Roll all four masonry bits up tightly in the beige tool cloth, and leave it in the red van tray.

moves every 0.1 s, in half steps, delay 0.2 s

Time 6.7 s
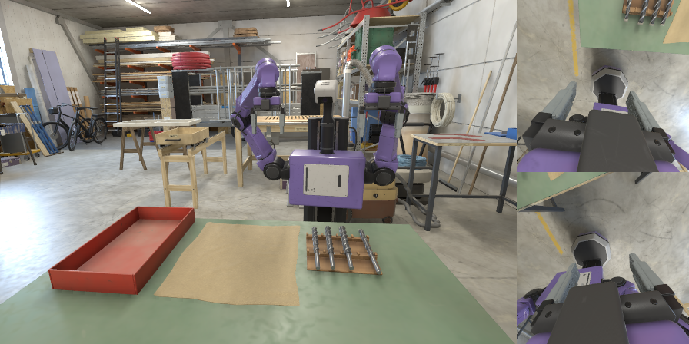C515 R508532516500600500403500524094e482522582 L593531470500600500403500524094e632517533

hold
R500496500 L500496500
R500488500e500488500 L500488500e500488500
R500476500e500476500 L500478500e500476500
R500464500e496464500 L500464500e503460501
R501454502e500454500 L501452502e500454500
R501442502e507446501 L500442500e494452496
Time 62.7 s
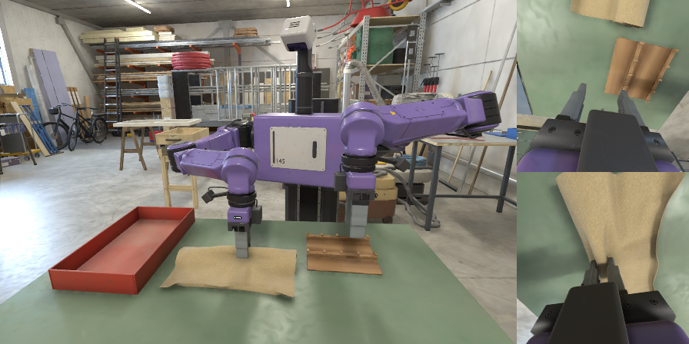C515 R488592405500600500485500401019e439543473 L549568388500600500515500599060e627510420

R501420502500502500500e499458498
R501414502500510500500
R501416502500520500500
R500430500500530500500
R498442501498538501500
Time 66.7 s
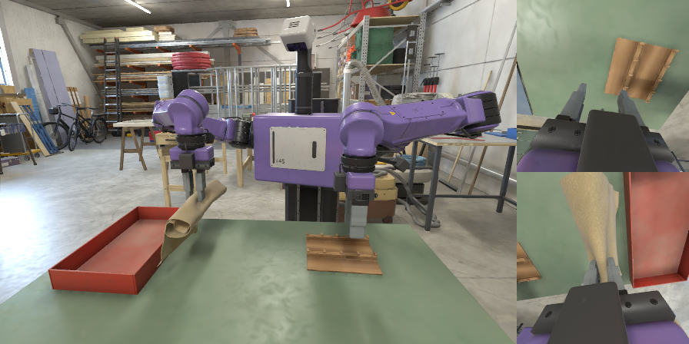C515 R459560417500600500401500513019e424512493 L549568388500600500515500599060e627510420

R475504505
R448514509
R420524512
R409528514e471532534
R406528516
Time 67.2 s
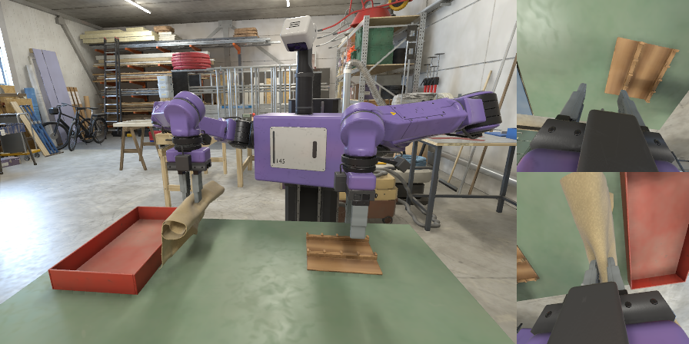C515 R455561417500600500401500513019e423513495 L549568388500600500515500599060e627510420

R408530515
R411532513
R415536513
R429546512e485534522
R441550510
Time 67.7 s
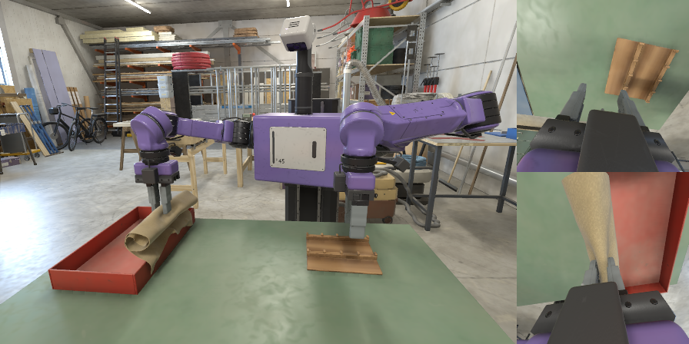C515 R434570421500600500401500513019e417520502 L549568388500600500515500599060e627510420

R448548508
R449536508
R452526508
R461520508
R478520505
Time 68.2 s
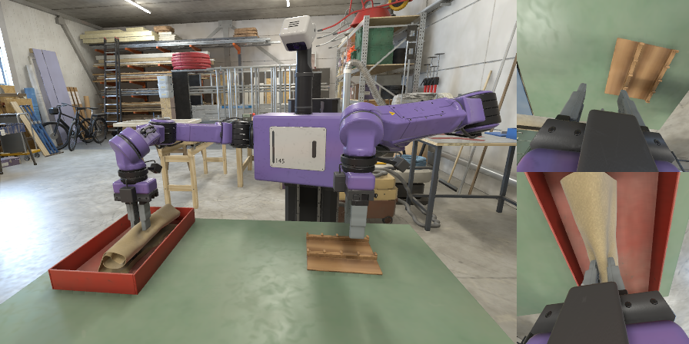C515 R419582423500600501401500513019e414527506 L549568388500600500515500599060e627510420

R497522502
R504524500
R506520499
R503512501
hold
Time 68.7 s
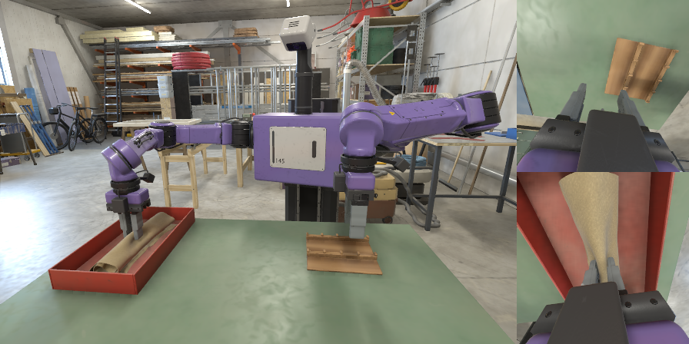C515 R414589423500600500401500513019e413529507 L549568388500600500515500599060e627510420

hold
hold
hold
hold
R500502500500500500510
R500502500500500500512
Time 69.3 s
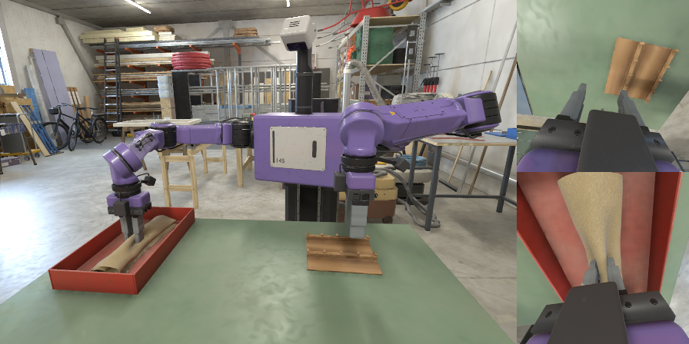C515 R414590423500600500401500513019e414530507 L549568388500600500515500599060e627510420

R500500500
R501492502
R501472502e499496503
R498448501e500488504
R499424503e501478502
